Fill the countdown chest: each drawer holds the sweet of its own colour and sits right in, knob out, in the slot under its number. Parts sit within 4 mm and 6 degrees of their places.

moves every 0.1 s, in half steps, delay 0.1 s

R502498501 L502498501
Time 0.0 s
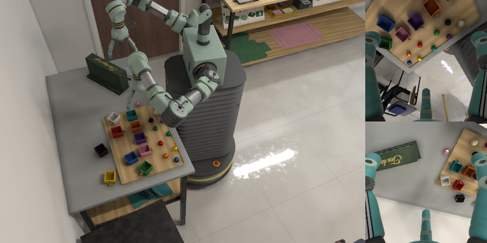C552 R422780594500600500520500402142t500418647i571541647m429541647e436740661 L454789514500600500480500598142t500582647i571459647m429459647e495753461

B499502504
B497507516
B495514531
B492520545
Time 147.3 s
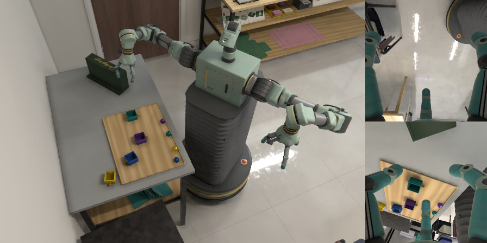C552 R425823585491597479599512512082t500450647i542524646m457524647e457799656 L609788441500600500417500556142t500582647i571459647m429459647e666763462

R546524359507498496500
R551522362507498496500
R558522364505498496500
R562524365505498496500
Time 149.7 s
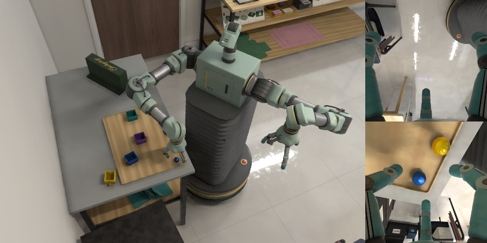C552 R497853476503600508598496520082t500450647i542524646m457524647e448775519 L609788441500600500417500556142t500582647i571459647m429459647e666763462

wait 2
R497498503
R497496503
R497496503
hold
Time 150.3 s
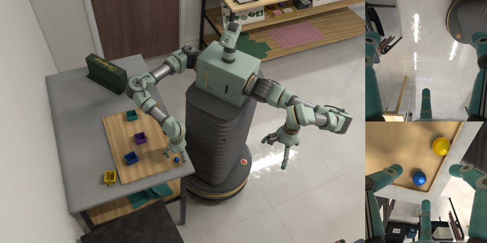C552 R497853475503600508598496520082t500450647i542524646m457524647e448774519 L609788441500600500417500556142t500582647i571459647m429459647e666763462

hold
R501492502500514500500
R502488501500526500500
R503494503500528500500
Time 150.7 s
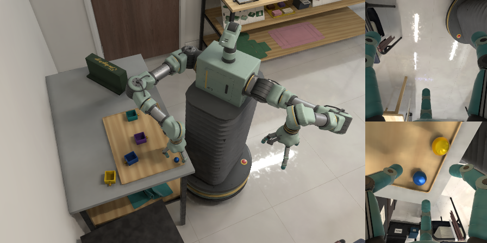C552 R497852475503600508599496513082t500450647i542524646m457524647e448774520 L609788441500600500417500556142t500582647i571459647m429459647e666763462

R503506503500522500500
R501508504500514500500
R501504502
hold
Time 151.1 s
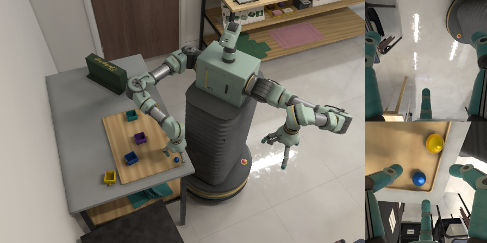C552 R498853475504600508600496502082t500450647i542524646m457524647e448776520 L609788441500600500417500556142t500582647i571459647m429459647e666763462

hold
R499492504500486500500
R497486505500474500500
R497492505500470500500
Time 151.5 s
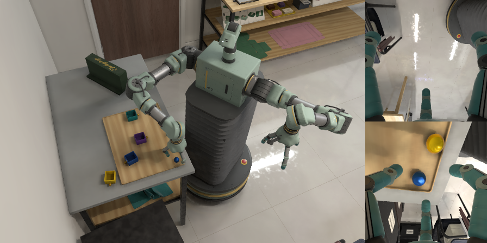C552 R497853476504600508599496509082t500450647i542524646m457524647e448775520 L609788441500600500417500556142t500582647i571459647m429459647e666763462

R499502502500476500500
R499508502500486500500
hold
hold
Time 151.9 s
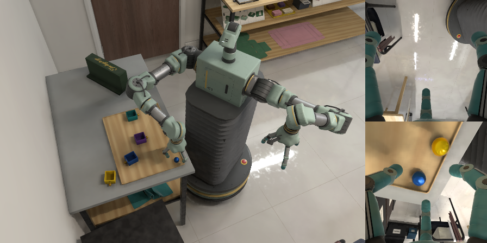C552 R497853476503600509598496520082t500450647i542524646m457524647e448775519 L609788441500600500417500556142t500582647i571459647m429459647e666763462

hold
R501490502498514501500
R502484501498526501500
R502490501500528500500
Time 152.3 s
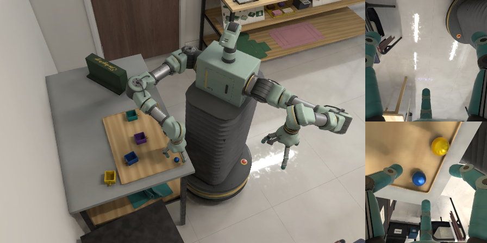C552 R497852476503600508599496513082t500450647i542524646m457524647e448774520 L609788441500600500417500556142t500582647i571459647m429459647e666763462

R502502501500522500500
R501508502500514500500
hold
hold
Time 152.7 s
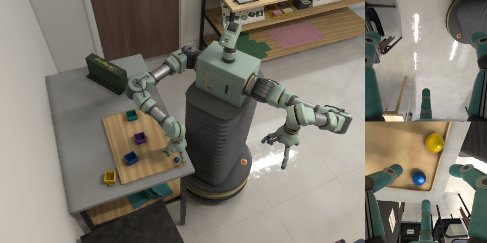C552 R498853475504600508600496503082t500450647i542524646m457524647e448776520 L609788441500600500417500556142t500582647i571459647m429459647e666763462

hold
hold
hold
R499498504
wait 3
R501510502499496498500t500504500i496498500m504498500
R501522502499494498500t500512500i489494500m510494500
R499530502500492500500t500512500m510494500
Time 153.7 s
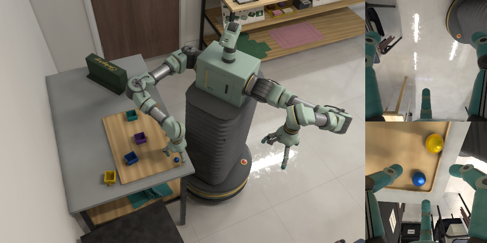C552 R498854476504600508600495504078t500453647i541523646m459523647e448777520 L609788441500600500417500556142t500582647i571459647m429459647e666763462

R499526502500494500500t500512500i490494500m511494500
R499516502t500512500i490494500m511494500
R501508502500496500500t500512500i490494500m511494500
R501502502t500512500i490494500m511494500
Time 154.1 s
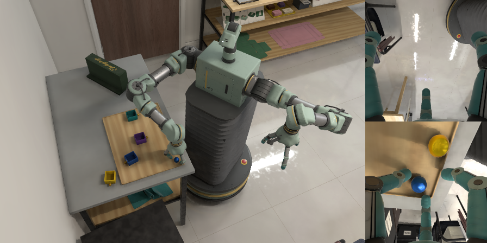C552 R498859476504600508600495507047t500469647i528516646m472516647e448780519 L609788441500600500417500556142t500582647i571459647m429459647e666763462

R501502502t500512500i490494500m511494500
Rt500505500i490494500m507496500
Rt500502499i499499499m503497498
Rt500504497i497499497m507493495
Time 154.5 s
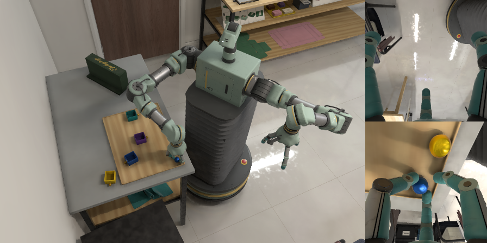C552 R498859475504600508600495508027t500478648i516509647m480513648e448780519 L609788441500600500417500556142t500582647i571459647m429459647e666763462

R499496504t500505497
R493476504500494500500t500508497i496498498m508492496
R484454503498482501500
R462448499498454499500
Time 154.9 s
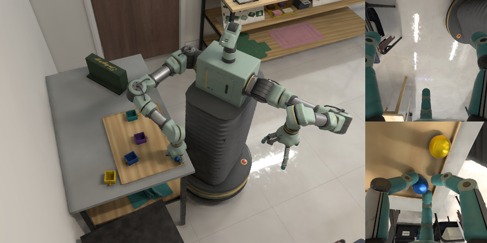C552 R497858476504600508599496510025t500478647i514508644m482513646e448777520 L609788441500600500417500556142t500582647i571459647m429459647e666763462

R441458499498428501500
R422474498500408500500m506491497
R418482499500400500500
R416486498500398500500
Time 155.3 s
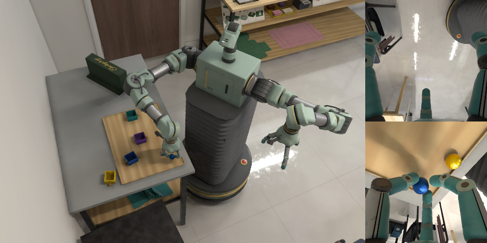C552 R488851475501600508589496546024t500478646i513508643m481513647e446771523 L609788441500600500417500556142t500582647i571459647m429459647e666763462

R418488497498398501500
R416488498498398501500
R416488498498398501500m506490497
R416488498498398501500
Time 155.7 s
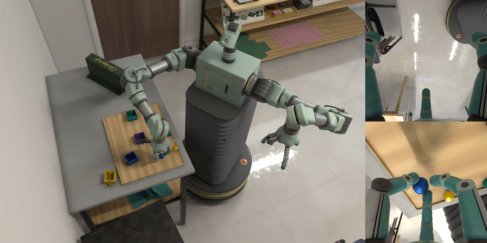C552 R471849474496600506537496593024t500478646i513508643m481513647e441765529 L609788441500600500417500556142t500582647i571459647m429459647e666763462

R416490500498398501500
R416488500498398501500
R416490500500398500500
R416488498500398500500
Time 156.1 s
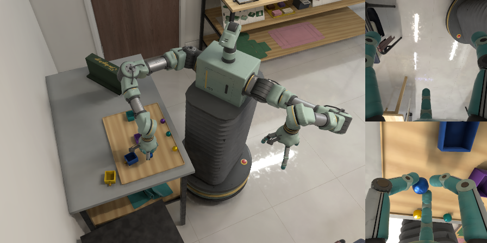C552 R458848473493600502482497598024t500478647i513508643m481513647e438764534 L609788441500600500417500556142t500582647i571459647m429459647e667763462

R418490497500398500500
R422494498500404500500
R431502499500414500500
R448516501500436500500
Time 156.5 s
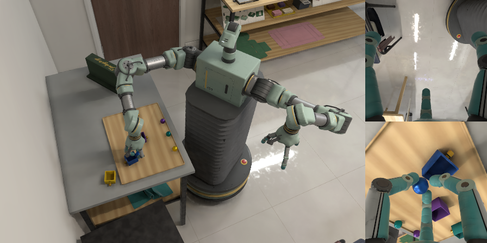C552 R441847472494600498424497564024t500478647i513508643m481513647e435764539 L609788441500600500417500556142t500582647i571459647m429459647e667764462

R469524501498460501500
R486520502498482501500
hold
hold
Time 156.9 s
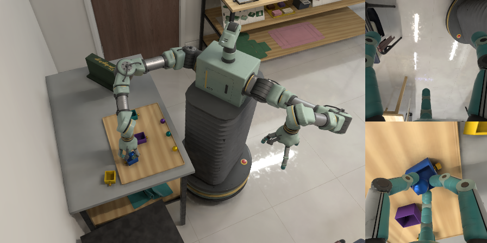C552 R436850471495600496410497544024t500478647i513508643m481513647e434766540 L609788441500600500417500556142t500582647i571459647m429459647e667764462

hold
R501498502500500500500
hold
R501500502t500504499m503495498
R501500504t500501500m501500500
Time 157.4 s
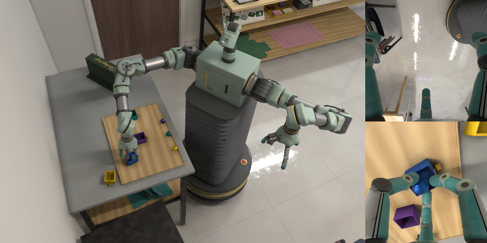C552 R436851471494600496410497544024t500478647i513508643m481513647e434767540 L609788441500600500417500556142t500582647i571459647m429459647e667764462

R501500504t500499500i501501500m499501500
R501500504t500497500i503502500m497501500
Rt500496499i504502500m496501499
R499496502t500492499i509505501m493503499
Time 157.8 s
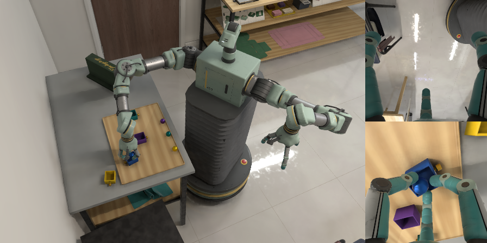C552 R436851471494600496410497544029t500475647i514509643m479515648e434767540 L609788441500600500417500556142t500582647i571459647m429459647e667764462

Rt500485500i517509503m487506500
Rt500479500i523513503m482509500
Rt500476500i526515502m478511500
Rt500481500i521512501m482510500
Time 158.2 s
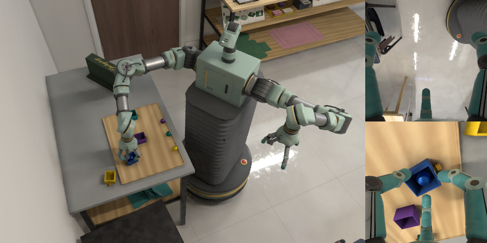C552 R436851471494600496410497544058t500461647i529517646m467520647e434767540 L609788441500600500417500556142t500582647i571459647m429459647e667764462

Rm489506499
hold
hold
R498494492497508497500t500497500i504502500m497502500
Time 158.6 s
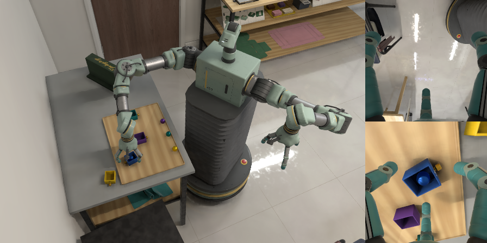C552 R436851471494600496410497544099t500442647i550529647m450529647e434767540 L609788441500600500417500556142t500582647i571459647m429459647e667764462

R492492481493516496500t500497500
R488488468488526495500
R486486460486530494500
R487488462486530494500
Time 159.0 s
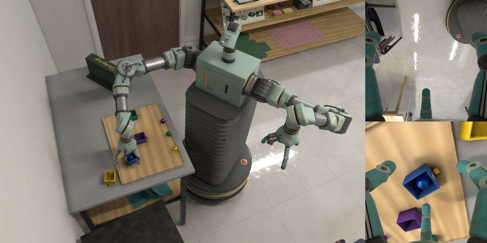C552 R434849467496600492416501554105t500439647i553530647m448531647e434768539 L609788441500600500417500556142t500582647i571459647m429459647e667764462

R488492468488526495500
R492504481
R498514492496508499500
R500520500
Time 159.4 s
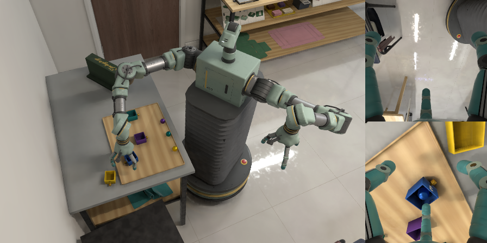C552 R432849461497599486424507565106t500439647i553530647m447531647e435770537 L609788441500600500417500556142t500582647i571459647m429459647e667764462

R501518502
R500510500
R502504499
R503500497
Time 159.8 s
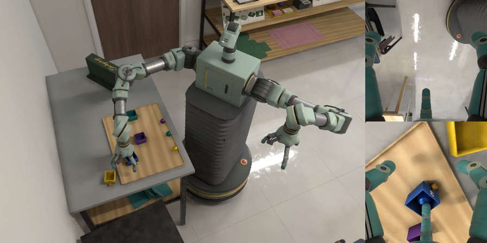C552 R433852461497599486425507565106t500439647i553530647m447531647e435772537 L609788441500600500417500556142t500582647i571459647m429459647e667764462

R505500496
Rm500499500
R502496499
R501486502
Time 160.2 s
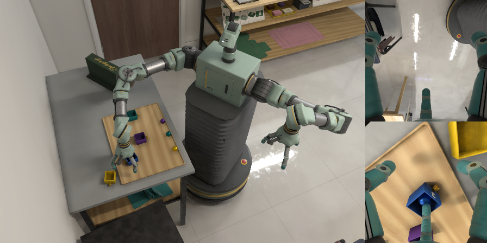C552 R433852460497599486425507565106t500439647i553530647m447532646e435772536 L609788441500600500417500556142t500582647i571459647m429459647e667764462

R499476504500496500500
R493474519508484498500
R487482533517470495500
R481494543523462493500
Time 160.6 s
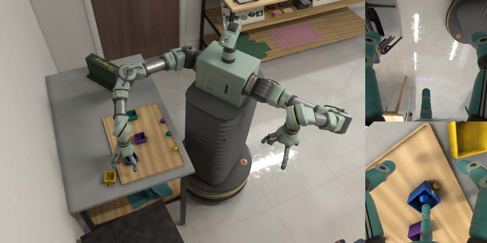C552 R433849461499599489421506561106t500439647i553530647m447531647e435770536 L609788441500600500417500556142t500582647i571459647m429459647e667764462

R483504542523462493500
R488506531517472495500
hold
hold
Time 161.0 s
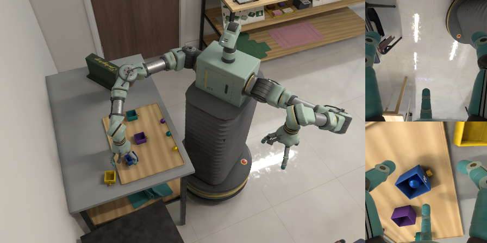C552 R430850468504600501410503544106t500439647i553530647m447531647e436770534 L609788441500600500417500556142t500582647i571459647m429459647e667764462

hold
hold
hold
R497514503505500494500t500504500i498499499m504498500
R497532503509502487500t500512500i491495499m511494500
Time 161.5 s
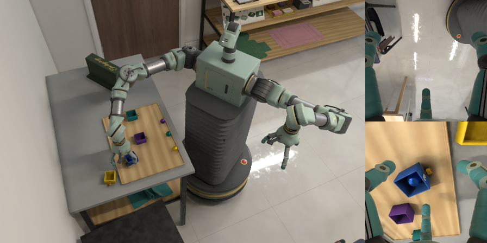C552 R430850468504600502410502543106t500439647i553530647m447531647e437771534 L609788441500600500417500556142t500582647i571459647m429459647e667764462

R496540501512502484500i490495500m511494500
R498532501511502486500t500508500i489494500m511494500
R499518502506500492500t500504500i489494500m510494500
R499508504503500495500t500503500i490494500m510494500
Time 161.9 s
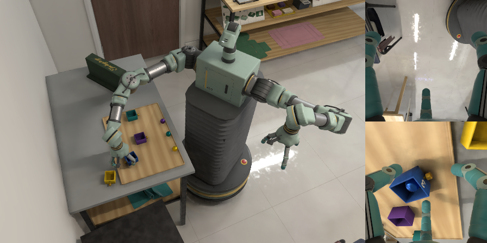C552 R430857468512599509411507545080t500451647i542524647m459524647e440778528 L609788440500600500417500556142t500582647i571459647m429459647e667764462

Rt500507500i490494500m510494500
Rt500512500i490494500m510494500
Rt500512500i490494500m509495500
Rt500512500i496497500m504497500
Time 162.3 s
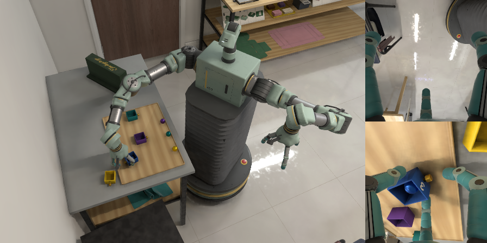C552 R429857468514599510411508545056t500461647i530517647m471517647e440779528 L609788441500600500417500556142t500582647i571459647m429459647e667764462

Rt500501500m501499500
Rt500503499i497498499m506495498
Rt500506497i492496497m511491496
R500496506m510492496
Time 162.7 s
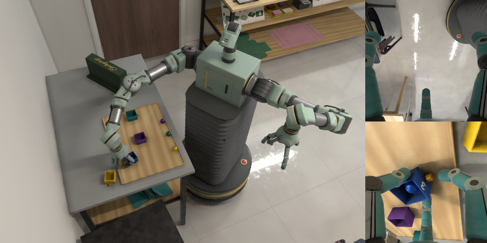C552 R430857468514599510411508545051t500462647i525514646m472518647e440779528 L609788441500600500417500556142t500582647i571459647m429459647e667764462

R499478517500506500500t500509498i494497498m509492497
R496456535500514500500m507491497
R486444573500530500500
R480444608499544498500
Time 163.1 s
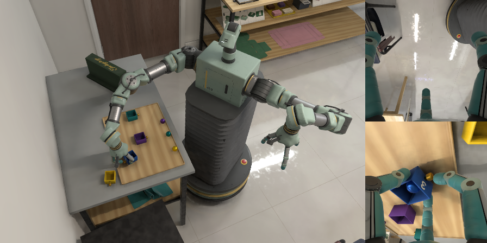C552 R429854470514599509412508548044t500463647i519511644m475519646e438776531 L609788440500600500417500556142t500582647i571459647m429459647e667764462

R475452635499554498500m505489497
R475456641499558498500e445462654
R473460643501558498500e460468654
R475460641501558496500
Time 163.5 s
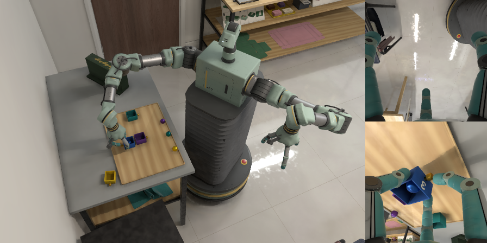C552 R424845494516599503434509575044t500463647i518510644m474518646e425765563 L609788441500600500417500556142t500582647i571459647m429459647e667764462

R475460643501560496500
R477460642501560498500e491510661
R477460642501560498500e501526660
R475460641501558498500e514530654
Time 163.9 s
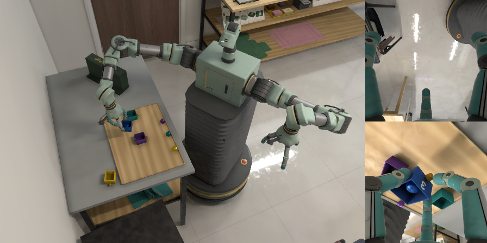C552 R420838520518598496466510594044t500463647i518511644m474518646e422766594 L609788441500600500417500556142t500582647i571459647m429459647e667764462

R475460641501558498500e525542649
R477460640501558498500m505489498e535552640
R477458640502560499500
R475460641502560499500
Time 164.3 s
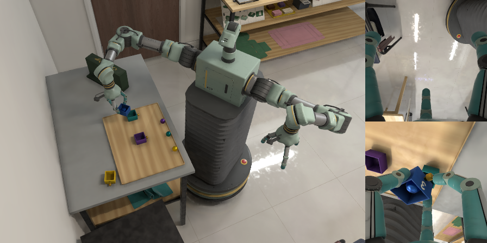C552 R415831545517598489503510599044t500463647i518511644m473518647e428776621 L609788441500600500417500556142t500582647i571459647m429459647e666764462

R475460641500558500500
R475460641499558498500
R477458640501558498500
R477460640501560498500
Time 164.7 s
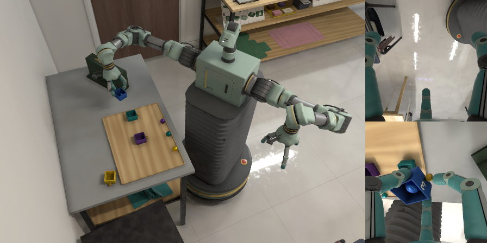C552 R410824570512598483539511591044t500463647i518510644m472518647e438790639 L609788441500600500417500556142t500582647i571459647m429459647e666764462

R475464643501558498500e557518565
R476468645502556499500e562488569
R474474647502552499500e566466570
R475480649502548499500e570456567
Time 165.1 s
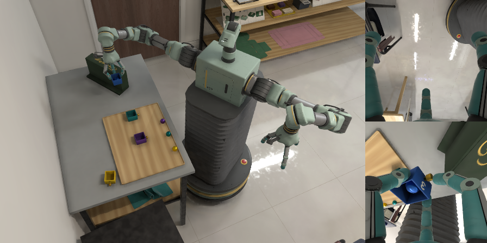C552 R405819595506598479569511571044t500463647i518510644m472518647e450791652 L609788441500600500417500556142t500582647i571459647m429459647e666764462

R473486650500546500500e564460556
R473492650500544500500
R473496650501544502500
R475498649501544502500
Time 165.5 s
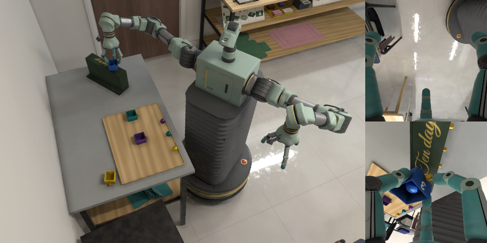C552 R400817622501597477587511548044t500463647i518510644m472518647e461785661 L609788441500600500417500556142t500582647i571459647m429459647e666764462

R475502649500546500500e528490517
R477512642500548500500e515498510
R481540618500552500500e514524506
R486570586501554502500e514552506
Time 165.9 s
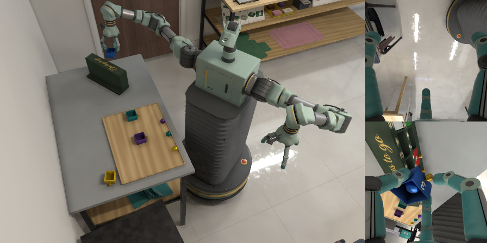C552 R395818648494597478597511521044t500463647i518510644m472518647e465785663 L609788441500600500417500556142t500582647i571459647m429459647e666764462

R486592537501550502500e513570502
R483596499500544500500e507570496
R476568469500530500500e495548489
R476536459
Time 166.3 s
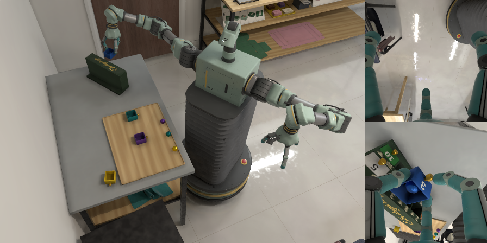C552 R392835655488597480599511491044t500463647i518510644m472518647e466796663 L609788441500600500417500556142t500582647i571459647m429459647e666763462

R482510468
hold
hold
R502496501
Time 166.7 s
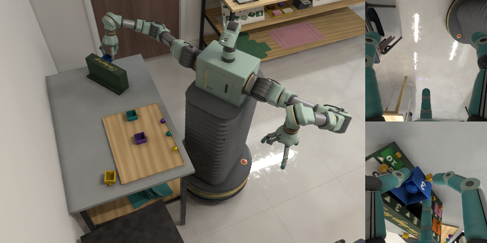C552 R388838650487597481599511487044t500463647i518510644m472518647e464797661 L609788441500600500417500556142t500582647i571459647m429459647e666763462

hold
hold
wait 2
R504496499
hold
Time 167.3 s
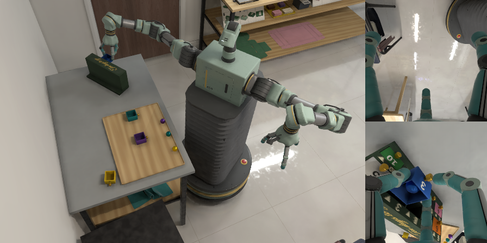C552 R388838650487597481599511487044t500463647i518510644m472518647e464797661 L609788441500600500417500556142t500582647i571459647m429459647e666763462

hold
hold
R501496498503500497500
R498496494505500496500
R495496491505500496500
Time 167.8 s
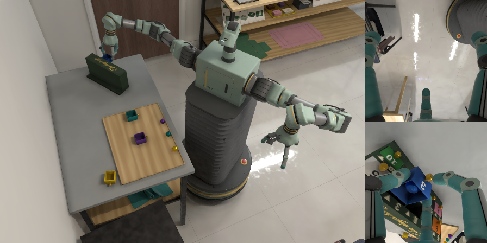C552 R389837649488598482599510487044t500463647i518510644m472518647e463797661 L609788441500600500417500556142t500582647i571459647m429459647e666763462

R495496491
R495496489
R492496488
R492496486497500503500
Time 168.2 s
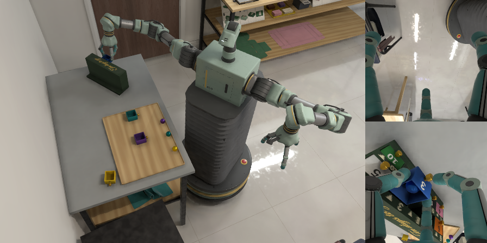C552 R387837648489598484599509487044t500463647i518510644m472518647e462796660 L609788441500600500417500556142t500582647i571459647m429459647e666763462

R492498486495500504500
R492498488492500507500
R493500490492500507500
R495500489492500507500
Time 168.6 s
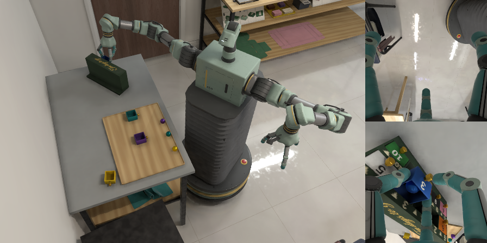C552 R386837645487597481599510487044t500463647i518510644m472518647e461797660 L609788441500600500417500556142t500582647i571459647m429459647e666763462

R495500489492500507500
R495498489493500506500
R495498491495500504500
R496496495497500503500
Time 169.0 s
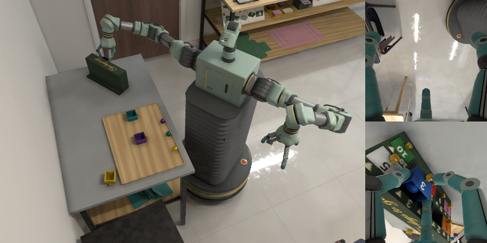C552 R384838643483596476598514486044t500463647i518510644m472518647e461800659 L609788441500600500417500556142t500582647i571459647m429459647e666763462

R499496496
hold
Rm507489496
hold
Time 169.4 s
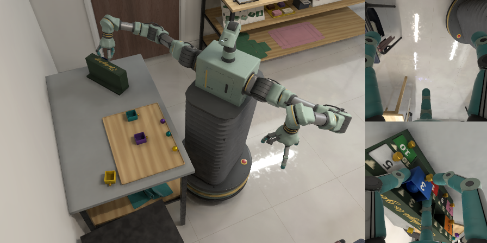C552 R383838642482595475598514486044t500463647i518510644m472518647e461800659 L609788441500600500417500556142t500582647i571459647m429459647e666763462

hold
Rt500504499m503494499
R503496503t500501500m500500501
Rt500499500i501501500m499501500
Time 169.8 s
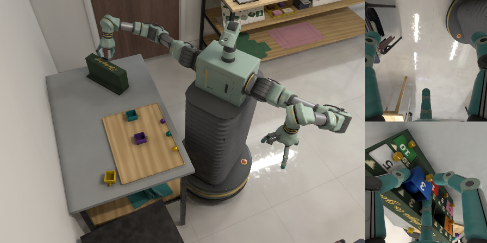C552 R383838642482595475598514486045t500463647i518510644m472518647e461800659 L609788441500600500417500556142t500582647i571459647m429459647e666763462

Rt500497500i503502500m498501500
R504498505498498501500t500496499i504502500m497501499
R507498508497494503500t500492500i512507502m492503500e502508501
R512498519495490504500t500496500i514508502e512510505
